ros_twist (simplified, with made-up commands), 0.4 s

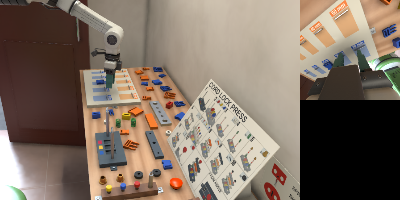R 663 235 78, -7 3 -100, -34 -94 0, 44. Base. Camera 492 -1038 681, 25 85 -47, 97 -25 6

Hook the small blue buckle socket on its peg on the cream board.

twist: {linear: {x: 0.059, y: -0.260, z: 0.001}, angular: {x: -0.02, y: -0.02, z: -0.65}}
gripper: {position: 0.043}
cmd_vel: {linear: {x: 0.000, y: 0.000}, angular: {z: 0.000}}
